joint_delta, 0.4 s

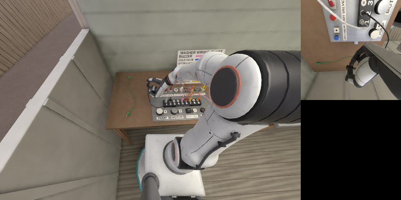R joints 2 2 133 39 59 71, 522 182 183, 46 85 -25, -33 -10 -94, 1, tips 25 49 155, 27 79 157, 9 65 88, -14 61 79, -32 59 72. Torso joints 537. Base. Head 0 56. Camera 12 157 751, 55 0 -83, 0 -100 0

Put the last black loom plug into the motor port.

R599507490352729614499t503527485i505475483m500500500r500500499l500501500 B500500500
